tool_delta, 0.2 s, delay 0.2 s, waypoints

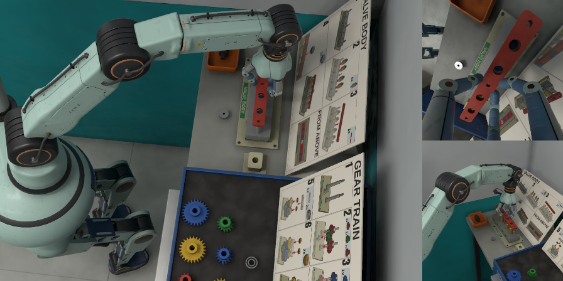R 87 1350 760, -10 99 0, 99 10 -13, 28, tips 0 -28 146, 14 13 143, -14 13 143. Base. Camera 1458, -4 91 41, 100 4 0

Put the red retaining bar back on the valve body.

R500501509498500500485t500514495i496492497m504492497 B499500500
